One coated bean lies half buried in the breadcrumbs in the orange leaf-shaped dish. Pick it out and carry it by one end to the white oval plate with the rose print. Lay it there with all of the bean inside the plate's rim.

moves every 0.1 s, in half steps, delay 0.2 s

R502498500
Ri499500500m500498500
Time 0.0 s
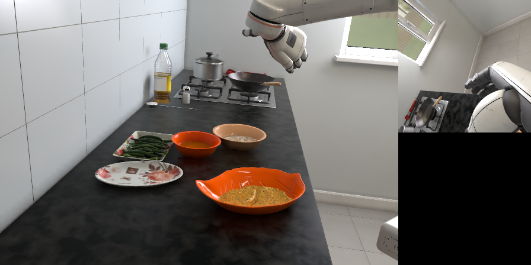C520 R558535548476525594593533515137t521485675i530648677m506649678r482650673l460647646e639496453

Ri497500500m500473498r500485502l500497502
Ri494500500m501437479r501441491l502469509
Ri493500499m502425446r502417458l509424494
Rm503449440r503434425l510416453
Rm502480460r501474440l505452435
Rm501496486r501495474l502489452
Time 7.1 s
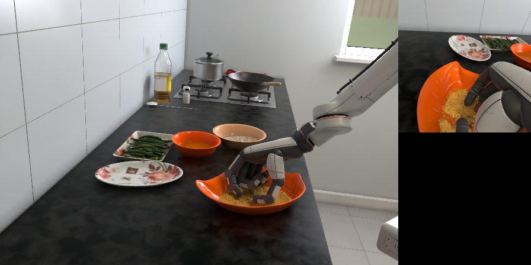C520 R538625463473588462419500558014t524542655i525592657m509562605r486557594l470555584e652494450

hold
hold
hold
hold
R502498498
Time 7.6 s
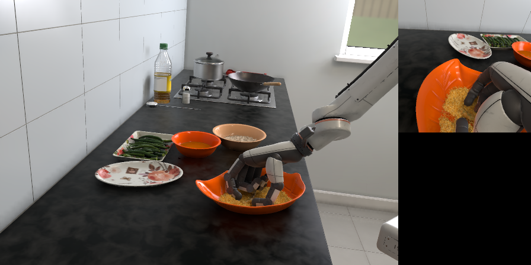C520 R538627463472588462419500558014t524542655i525592657m509562605r486557594l470555584e650494451

hold
hold
hold
R500502500
Rt500504500i500497500
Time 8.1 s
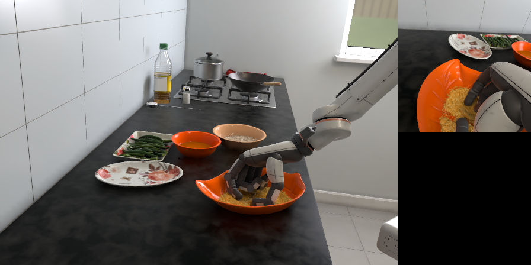C520 R538626463472588462419500558014t524542655i525592657m509562605r486557594l470555584e650494451

R500502500t500506500i500495500
Ri501495500
Ri501495500
Ri501495500
Rt500502500i500495500
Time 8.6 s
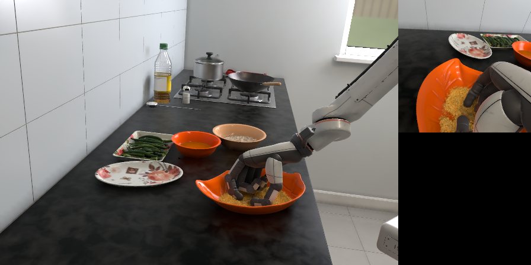C520 R538627463472588462419500558007t525547655i525588657m509562605r486557594l470555584e649494451

Rt500503500i500495500
Rt499504500i500495500
Rt500504500i501495500
Rt500504500i501495500
Rt500500499i500499499
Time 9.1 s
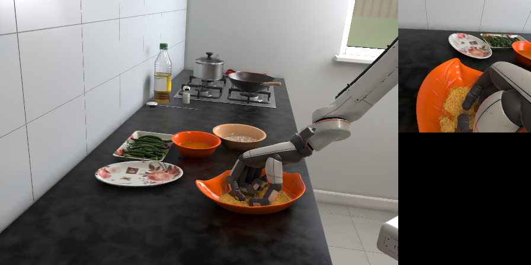C520 R538627463472588462419500558000t525550655i526580657m509562605r486557594l470555584e649494451

Rt500502499i500496498m500500499r500500499l500500499
Rt500504498i500495497m500500495r500500496l500500496
R500492500t500503499i500496499
R500484500m500500495r500500496l501501496
R500478500m500500496r500501497
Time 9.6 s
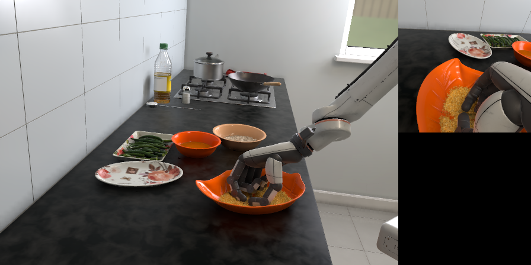C520 R538627463472588462419500558000t525551654i526577657m509562603r486557592l470556583e649494451

R500476500r500501497l500501498
R500474500r499502498
R498474500
R498472500
R496472501
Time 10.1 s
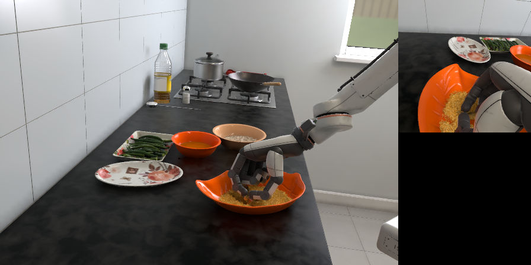C520 R538622463472588462419500559000t524552654i526576657m509562597r486558587l470557578e654494449

R496470501498500500500
R493468503496500501500
R485462507491500506500
R480458510486500511500
R478464510486500511500
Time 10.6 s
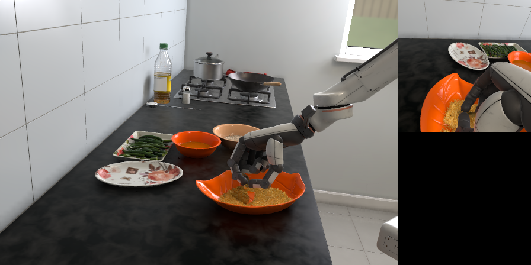C520 R537614464472588461419500559000t524552654i526576657m509562597r486559586l469557578e660494447

R477472509489500508500
R487484505
hold
R500498500
hold
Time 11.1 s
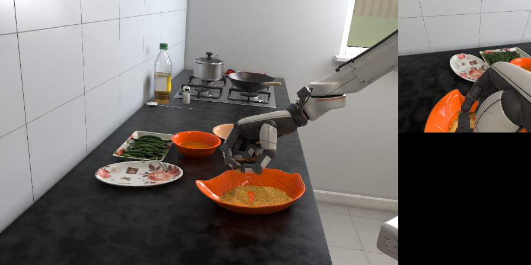C520 R531605465466581452419500559000t524552654i526576657m509562597r485559586l469557578e658494448

hold
R479494506496498503500
R454490513491498506500
R430488520487494509500
R419486522485488509500
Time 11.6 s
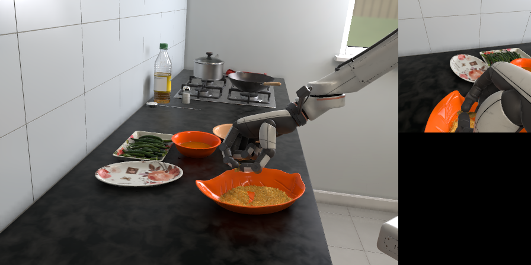C520 R529604466465580452419500558000t524552654i526576657m509562597r485559586l469557578e657494449

R408486528484484511500
R400490530484480511500t501504499i501497498m500501499r500500499l501500499
R398496530487476509500m500501498r500500498
R403500527493474505500i501496498m500501497r500501497l501501498
R409506526498474502500t500504498m500500497l500501498
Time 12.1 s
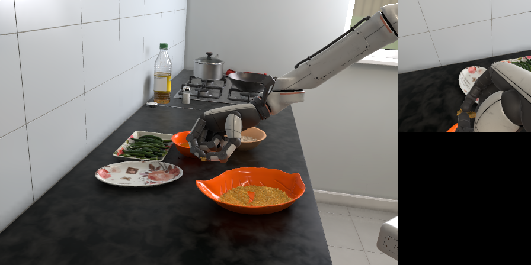C520 R507601471467570437412501547000t524552654i526576657m509562597r486559586l469557578e634499461

R417510524500476502500r500501497l500501498
R425516521508478500500m500500498r500501498
R428520518516480499500
R436522515524482497500
R447528512530486498500
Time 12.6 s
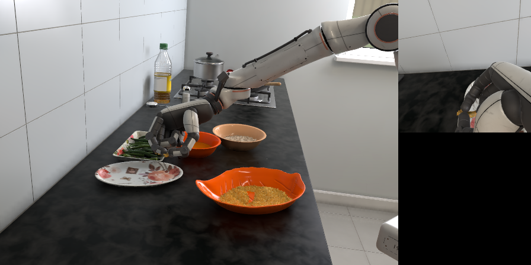C520 R484604478484570430403501523000t524553655i527576657m509563593r486560582l469558575e609516475

R455534509533492500500
R463542507530496498500
R473548505522498500500
R480552504513500502500
R490544502
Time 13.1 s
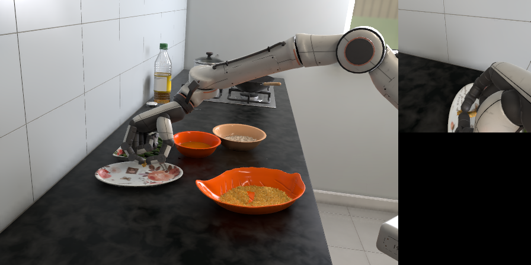C520 R470614483495585448401501511000t524553655i527576657m509563592r486560582l469558575e596528476

R494534499
R498520500
R502514500i500497498m500500501
Rt501503499m500500502r500500501l501499501
Rm500500503r500499502l501499502
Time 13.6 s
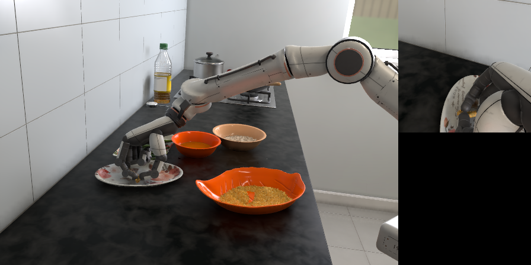C520 R466626483495588453401500510000t524553655i527576657m509563592r486560582l469558575e592534477

R502498500m500500503r500499503l501499502
hold
Rm500500502l501500501
Rt500501499i500499499m500500502r500500502l501500502
Rt500497500i499506500m499499505r500498504l501498503
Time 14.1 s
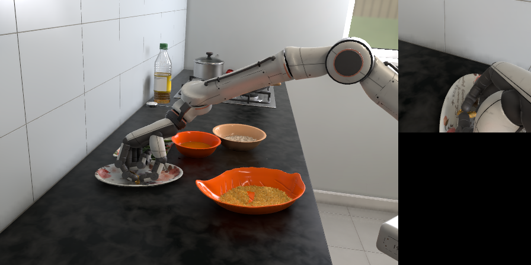C520 R466627484495588453401500511000t524553655i526576657m509563595r486559585l470557577e592534477

Rt500492501i498511500m499499508r500498507l500499506
Rt500492500i498511500m499500508r500499507l500499506
Ri499507500m500500503r500500503l500500503
Rm500500502r500500501l500500501
hold
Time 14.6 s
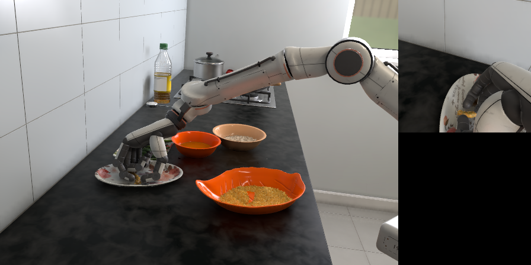C520 R466627484495588453401500511007t524546655i525586657m509561604r486557592l470556583e592534477

hold
R504486499
R504472499
R505454505t500494500i499506499
R506442509t500493500i499507499
R512430520494500499500i499505500
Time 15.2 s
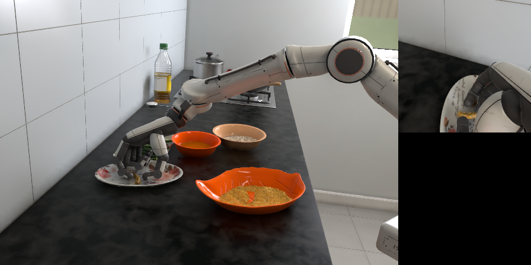C520 R467624484495588453401500511010t524544654i525589657m509561606r486557593l469555584e593533477

R520422531484498501500
R528424548474500503500
R534430559468500504500
R537444562470500502500
R535456563476498501500
